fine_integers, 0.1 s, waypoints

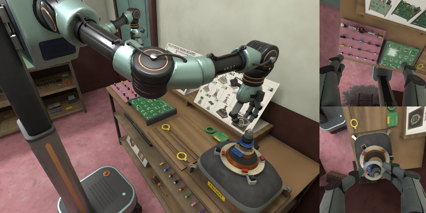R 416 -667 343, 1 1 -100, 96 -29 1, 40, tips 0 -28 145, 12 29 146, -12 30 146. L 656 237 360, 0 0 -100, 0 -100 0, 126, tips 0 75 145, 12 -74 147, -12 -74 147. Base. Camera -139 -849 760, 56 61 -56, 72 -69 -4
41647,-66699,34293,25212,18732,185,4046,0,-2824,14484,1151,2881,14628,-1152,2984,14609,65621,23657,36048,-31396,2,27,12610,0,7514,14544,1151,-7407,14654,-1152,-7407,14654,0,0,0

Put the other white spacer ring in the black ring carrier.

41701,-69697,33420,25502,18411,98,2585,0,-1039,13955,1152,1231,14226,-1151,1353,14228,65641,23725,36020,-31404,1,17,12610,0,7516,14543,1151,-7410,14652,-1152,-7410,14652,13,-25,1
